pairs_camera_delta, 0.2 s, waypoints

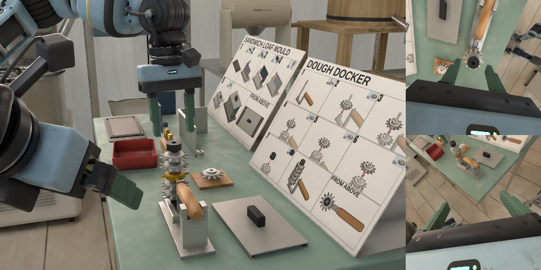R -127 53 455, 26 38 89, 93 16 -34, 110. L -56 -14 825, 6 97 22, -94 13 -31, 54. Camera 434, -1 -94 -33

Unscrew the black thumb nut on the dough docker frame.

R: position x=+0 y=+0 z=+0 | L: position x=+1 y=+15 z=+5 rotation rx=+5.0 ry=+5.3 rz=+4.5
